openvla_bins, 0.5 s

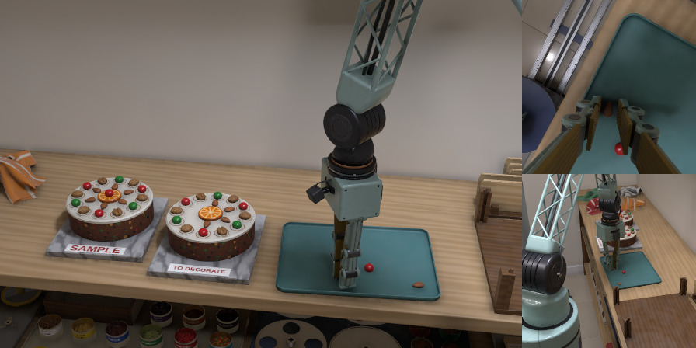R 169 200 1408, 0 88 48, -23 -47 85, 26. Camera 883, 0 -88 -48

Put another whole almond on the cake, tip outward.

128 129 128 128 128 128 18
